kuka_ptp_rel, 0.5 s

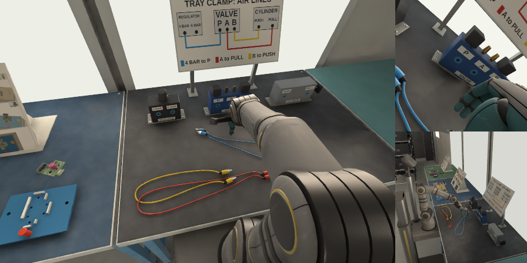R joints 18 -12 8 131 -12 25 20, 429 -69 60, 0 0 -100, 94 -35 0, 29, tips 13 19 104, 18 60 105, 4 60 105. Torso joints 436. Base. Head -12 49. Camera 15 143 555, 64 -14 -75, -21 -98 0

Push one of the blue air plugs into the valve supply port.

PTP_REL {A1 3.59, A2 4.78, A3 5.27, A4 2.67, A5 -10.23, A6 -6.63, A7 11.70}
GRIP(29.2)
